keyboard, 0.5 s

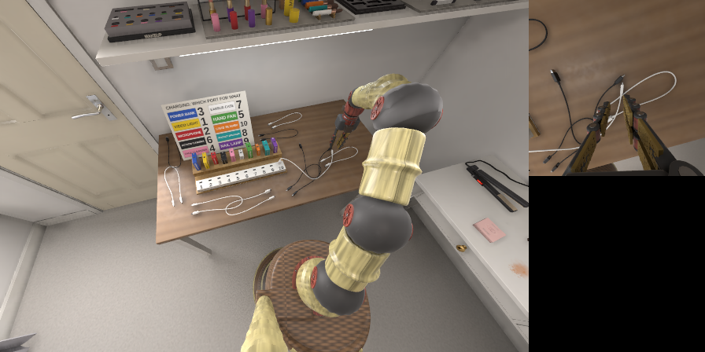R 383 728 629, 0 100 -1, 100 0 -1, 27. Base. Camera 828, 0 86 51, 100 0 0

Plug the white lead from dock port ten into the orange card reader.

> d10 f43 w3 e6
